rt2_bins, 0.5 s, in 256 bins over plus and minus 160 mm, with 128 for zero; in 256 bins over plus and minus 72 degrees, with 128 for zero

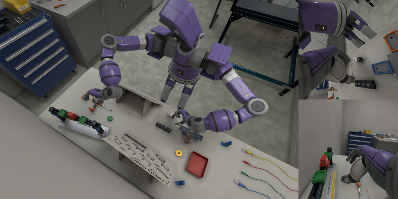R 575 -379 254, 45 -29 -84, -22 -95 21, 54, tips 15 12 124, 24 81 125, 6 81 125, -10 40 66. L 338 131 122, 23 -49 -84, 90 43 0, 51, tips 15 -13 124, 24 -80 125, 6 -80 125, -10 -40 66. Base. Camera 795 169 1063, -45 -26 -85, -50 86 1

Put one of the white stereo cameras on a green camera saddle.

0 128 128 128 128 128 128 111 128 128 128 128 128 128 128 128 128 128 128 128 93 104 105 118 123 79 117 128 128 128 128 128 128 128 128 128 128 128 128 128 128 128
